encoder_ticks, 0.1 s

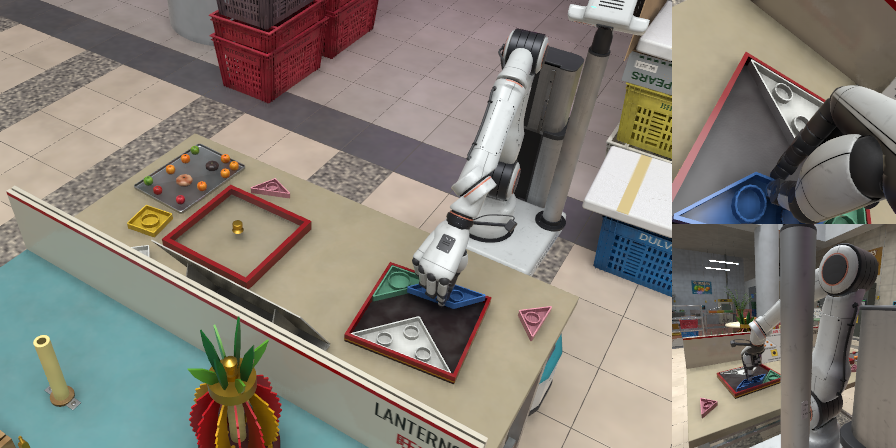R joints -9 -18 138 -22 30 14, 487 68 45, -3 1 -100, 100 -4 -3, 0, tips 21 56 176, 23 74 178, 9 64 89, -14 60 80, -31 59 72. Torso joints 342. Base. Camera 1664 502 1348, -63 -41 -66, -56 83 2
1943,1847,3613,1802,2393,2211,0,21,56,176,23,74,178,9,64,89,-14,60,80,-31,59,72,342,0,0,2048

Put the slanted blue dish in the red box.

1944,1853,3625,1801,2369,2226,0,23,73,170,26,56,171,9,63,90,-14,60,79,-30,59,72,342,0,0,2048
